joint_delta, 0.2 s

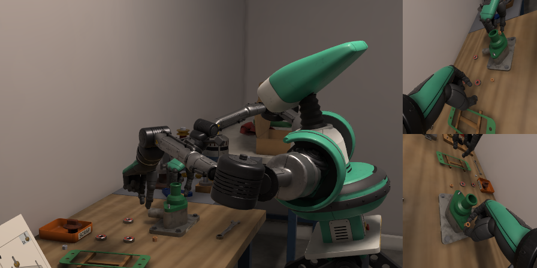R joints 128 49 -112 118 -85 44 -164, 487 -51 89, -2 1 -100, 61 79 -1, 4, tips 15 33 124, 15 61 125, 7 44 74, -10 40 66, -21 39 60. L joints 129 76 -105 119 102 -59 -3, 493 215 137, 1 0 -100, -71 70 0, 15, tips 15 -26 124, 15 -68 126, 6 -44 74, -10 -40 66, -21 -39 59. Torso joints 165. Base. Camera -102 1554 575, 31 -94 -17, -95 -31 1

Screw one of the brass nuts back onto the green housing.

R537482471546352534792496t500504499i500496499m499500500r500500500l500500500 L500500500500500500500499t500500500i500501499m500500500r500500500l500500501 B500500500
